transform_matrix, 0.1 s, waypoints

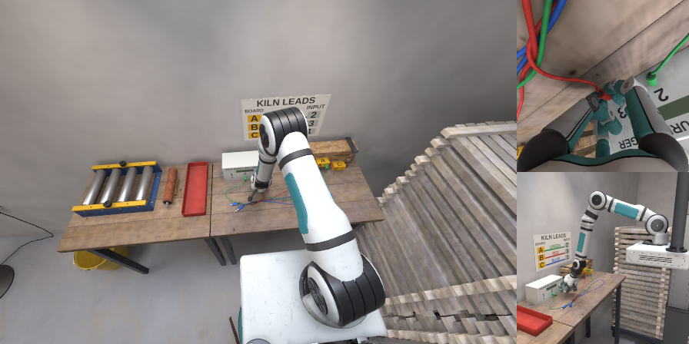R 627 114 32, 49 -1 -87, 87 -1 49, 33, tips 0 28 100, 13 -2 144, 13 19 147, -13 18 147, -13 -1 144. Base. Camera 16 181 974, 59 -6 -81, -10 -100 0
matrix: 0.013 0.870 0.493 0.627 1.000 -0.010 -0.009 0.114 -0.003 0.493 -0.870 0.032; gripper: 0.033; thumb: 0.000 0.028 0.100; index: 0.013 -0.002 0.144; middle: 0.013 0.019 0.147; ring: -0.013 0.018 0.147; little: -0.013 -0.001 0.144
base: 0.000 0.000 0.000

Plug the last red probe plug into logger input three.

matrix: -0.005 0.869 0.495 0.642 1.000 0.005 0.001 0.115 -0.002 0.495 -0.869 0.033; thumb: 0.000 0.027 0.099; index: 0.000 -0.001 0.136; middle: 0.013 0.018 0.147; ring: -0.014 0.019 0.146; little: 0.000 -0.001 0.136
base: 0.000 0.000 0.001
